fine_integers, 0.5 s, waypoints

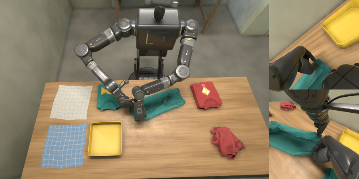R 480 -166 62, -18 40 -90, 92 40 0, 0, tips 15 39 124, 16 55 125, 7 45 63, -10 43 56, -22 42 51. L 585 -121 63, 0 0 -100, -99 -15 0, 0, tips 16 -39 123, 17 -56 124, 7 -45 63, -10 -43 56, -22 -42 51. Base. Camera 836 -125 1074, -42 -2 -91, -3 100 -1
48018,-16584,6197,-15040,-22881,-3434,0,1540,3920,12361,1619,5525,12495,663,4483,6265,-999,4285,5601,-2186,4199,5084,58468,-12054,6285,23852,-20425,-27,0,1580,-3934,12274,1687,-5573,12369,652,-4490,6251,-1025,-4309,5605,-2206,-4217,5110,0,0,0

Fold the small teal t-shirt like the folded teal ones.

47831,-16030,7356,-15025,-22876,-3429,30,1604,4865,12073,1748,4653,12169,654,4463,6337,-1028,4235,5632,-2150,4200,5078,58318,-11514,7439,23848,-20413,-39,0,1566,-4502,12066,1767,-4996,12170,647,-4484,6286,-1060,-4267,5565,-2169,-4214,5104,29,33,3
